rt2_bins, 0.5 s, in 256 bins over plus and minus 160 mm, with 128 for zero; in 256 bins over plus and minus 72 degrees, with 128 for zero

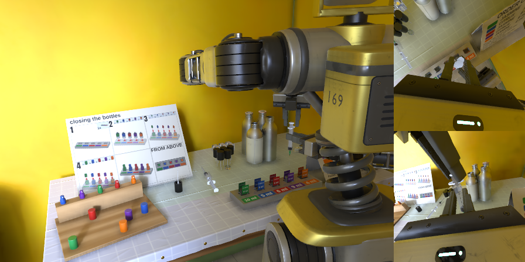R 384 -43 943, 90 44 -1, 44 -90 0, 15. L 388 -40 992, 31 -16 -94, -47 -88 0, 26. Base. Camera -532 367 1293, 94 -9 -31, -11 -99 -4

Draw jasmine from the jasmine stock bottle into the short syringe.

0 201 144 172 128 128 115 255 200 144 172 128 128 148 196 128 128 128
